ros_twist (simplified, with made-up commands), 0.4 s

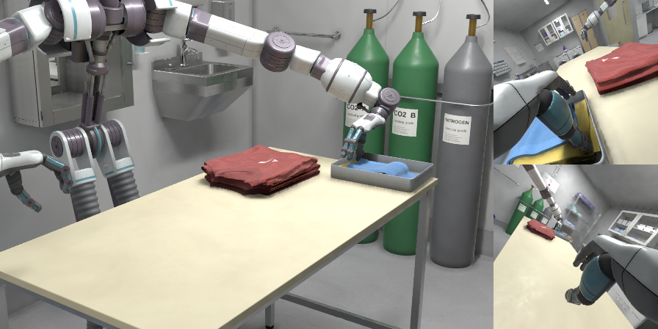R 577 -609 183, 18 46 -87, 30 81 50, 60, tips 21 18 153, 30 98 155, 6 98 155. L 709 543 63, -7 -35 -93, -19 92 -33, 111, tips 21 8 153, 30 -124 155, 6 -124 155. Base. Camera 2035 -1505 764, -64 71 -29, 74 67 0

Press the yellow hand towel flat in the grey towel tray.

right_twist: {linear: {x: 0.000, y: 0.000, z: 0.000}, angular: {x: 0.00, y: 0.00, z: 0.00}}
right_gripper: {position: 0.060}
right_thumb: {thumb_x: 0.000, thumb_y: 0.000, thumb_z: 0.000}
right_index: {index_x: 0.000, index_y: 0.000, index_z: 0.000}
right_middle: {middle_x: 0.000, middle_y: 0.000, middle_z: 0.000}
left_twist: {linear: {x: -0.002, y: -0.001, z: 0.027}, angular: {x: 0.00, y: 0.00, z: 0.00}}
left_gripper: {position: 0.112}
left_thumb: {thumb_x: 0.004, thumb_y: 0.000, thumb_z: 0.000}
left_index: {index_x: 0.000, index_y: 0.000, index_z: 0.000}
left_middle: {middle_x: 0.000, middle_y: 0.000, middle_z: 0.000}
cmd_vel: {linear: {x: 0.000, y: 0.000}, angular: {z: 0.000}}
